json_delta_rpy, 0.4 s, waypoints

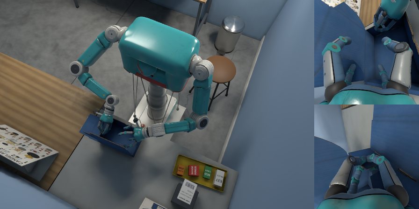R 518 -129 49, 85 9 -52, -43 67 -60, 0, tips 0 -6 122, 7 0 122, 0 8 122, -7 0 122. L 499 35 143, 43 -77 -47, -87 -49 0, 89, tips 0 52 123, 52 0 123, 0 -51 124, -52 0 123. Base. Camera 806 362 1435, -40 -18 -90, -45 89 2

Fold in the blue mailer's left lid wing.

{"right": {"position": {"x": 1.8, "y": -3.7, "z": -18.4}, "rotation": {"roll": -0.5, "pitch": -1.5, "yaw": -0.5}, "thumb": {"thumb_x": 0.0, "thumb_y": 28.7, "thumb_z": -25.9}, "index": {"index_x": -37.2, "index_y": -1.0, "index_z": -40.4}, "middle": {"middle_x": 0.0, "middle_y": -38.1, "middle_z": -40.0}, "ring": {"ring_x": 38.9, "ring_y": 0.0, "ring_z": -41.8}}, "left": {"position": {"x": -52.4, "y": 9.7, "z": -6.7}, "rotation": {"roll": 9.4, "pitch": -0.3, "yaw": -9.1}, "grip": 0.48, "thumb": {"thumb_x": 0.0, "thumb_y": -14.1, "thumb_z": 0.1}, "index": {"index_x": -13.6, "index_y": 0.0, "index_z": 0.0}, "middle": {"middle_x": 0.0, "middle_y": 14.1, "middle_z": 0.0}, "ring": {"ring_x": 13.8, "ring_y": 0.0, "ring_z": 0.0}}, "base": {"forward": 0.2, "left": 0.0, "turn_left": 0.0}}
